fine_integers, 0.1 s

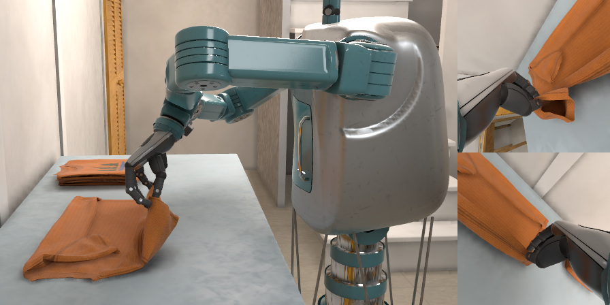R 482 -188 836, -9 0 -100, 99 -6 -9, 0, tips 16 42 123, 22 56 125, 4 55 124. L 473 131 890, -19 35 -92, -95 -29 8, 0, tips 16 -42 122, 21 -55 124, 4 -56 124. Base. Camera 411 1287 1247, -8 -97 -22, -100 8 1
48193,-18801,83648,-22447,-21035,1026,0,1612,4202,12250,2154,5567,12457,404,5529,12398,47264,13139,88990,-23245,17612,5525,0,1583,-4226,12189,2066,-5540,12408,430,-5599,12368,0,0,0

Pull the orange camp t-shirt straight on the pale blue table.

49304,-18788,83839,-22303,-20893,1303,0,1680,4939,11980,2088,5053,12241,416,5433,12382,49722,13112,89632,-21606,18849,5958,1,1631,-4747,11985,2025,-5144,12260,431,-5546,12350,1,0,0
